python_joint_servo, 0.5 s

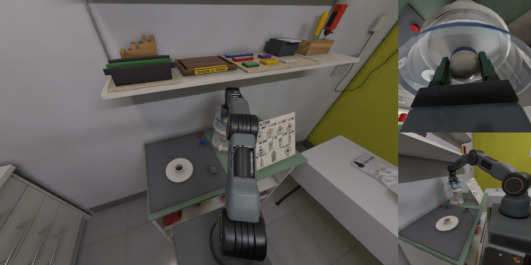R joints 26 51 52 0 77 0, 604 -263 214, 0 -1 -100, -44 -90 0, 55. Torso joints 511. Base. Camera 19 138 745, 69 -25 -68, -33 -94 0
arm.servo_j([0.449, 0.892, 0.906, -0.004, 1.335, 0.005])
arm.gripper.move(0.055)
torso.move(0.511)
base.move(0.000, 0.000, 0.000)

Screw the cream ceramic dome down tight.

arm.servo_j([0.450, 0.888, 0.915, 0.001, 1.333, 1.115])
arm.gripper.move(0.044)
